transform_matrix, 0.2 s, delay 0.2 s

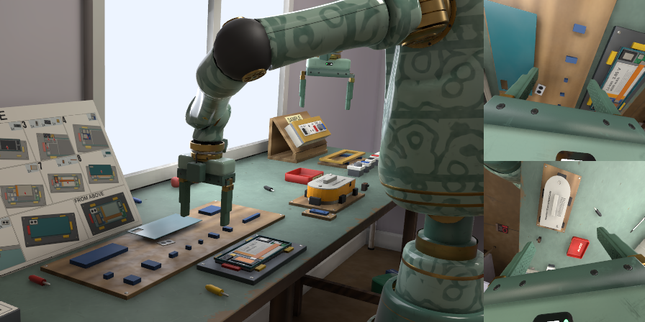R 384 -198 257, 0 0 -100, 88 48 0, 110. L 420 306 61, 0 0 -100, -100 2 0, 88. Camera -214 1259 415, 49 -85 -20, -86 -51 5
right matrix: -0.481 0.877 0.003 0.384 0.877 0.481 0.005 -0.198 0.003 0.004 -1.000 0.257; gripper: 0.110
left matrix: -0.018 -1.000 -0.002 0.420 -1.000 0.018 0.001 0.306 -0.001 0.002 -1.000 0.061; gripper: 0.088

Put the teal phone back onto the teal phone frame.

right matrix: -0.481 0.877 0.002 0.384 0.877 0.481 0.005 -0.199 0.004 0.004 -1.000 0.257
left matrix: -0.018 -1.000 0.004 0.504 -1.000 0.018 0.002 0.305 -0.002 -0.004 -1.000 0.052
